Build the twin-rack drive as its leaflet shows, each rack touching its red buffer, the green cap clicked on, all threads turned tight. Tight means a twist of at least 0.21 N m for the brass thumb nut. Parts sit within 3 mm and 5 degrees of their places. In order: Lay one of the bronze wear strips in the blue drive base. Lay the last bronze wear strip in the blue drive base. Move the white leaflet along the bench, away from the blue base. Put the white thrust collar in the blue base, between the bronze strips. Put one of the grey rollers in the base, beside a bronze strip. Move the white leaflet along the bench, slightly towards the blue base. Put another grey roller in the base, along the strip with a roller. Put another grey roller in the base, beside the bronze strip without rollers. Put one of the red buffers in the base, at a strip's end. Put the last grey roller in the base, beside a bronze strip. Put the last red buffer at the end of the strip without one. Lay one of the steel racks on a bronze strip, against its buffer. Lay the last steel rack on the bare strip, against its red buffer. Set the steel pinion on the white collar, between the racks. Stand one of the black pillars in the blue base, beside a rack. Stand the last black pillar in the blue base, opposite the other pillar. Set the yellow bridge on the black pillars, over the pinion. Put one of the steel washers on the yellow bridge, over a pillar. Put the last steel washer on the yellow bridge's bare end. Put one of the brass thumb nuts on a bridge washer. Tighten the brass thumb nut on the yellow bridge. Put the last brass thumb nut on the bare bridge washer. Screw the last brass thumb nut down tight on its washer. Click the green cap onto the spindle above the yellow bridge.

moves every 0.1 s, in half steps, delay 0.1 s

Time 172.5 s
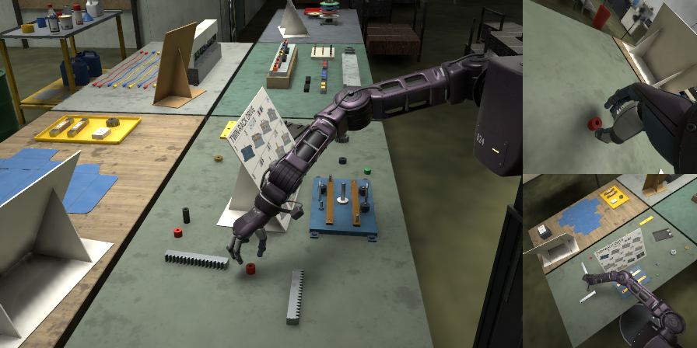C527 R487672480500600500407500462037t513515605i520564606m505564605r492534556l482532550e552603534

hold
hold
hold
R503498500
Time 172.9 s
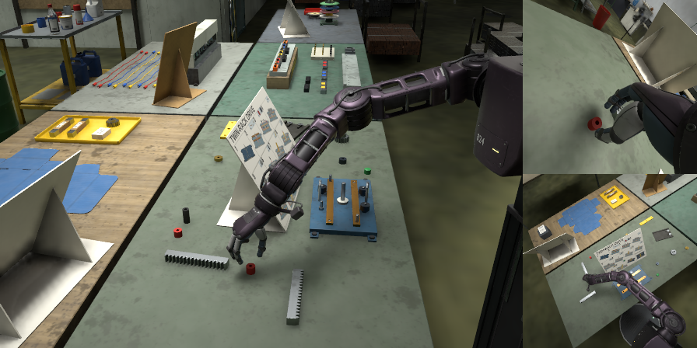C527 R487672480500600500407500463037t513515605i520564606m505564605r492534556l482532550e552603534

hold
hold
hold
R504506498
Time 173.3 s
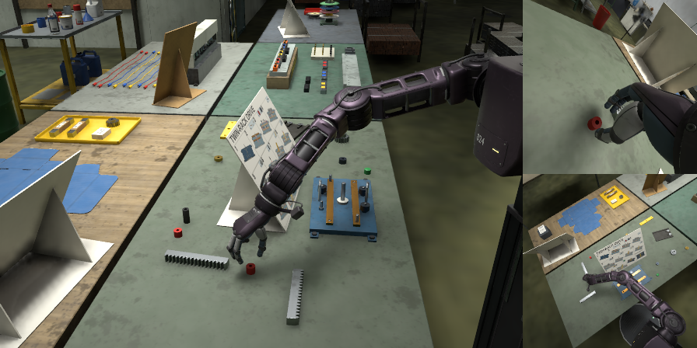C527 R487672480500600500407500462037t513515605i520564606m505564605r492534556l482532550e552603535

R506518499e502504494
R506530499
R503534500t500507500i500494500m500494500
R504532498t500511500m500489500
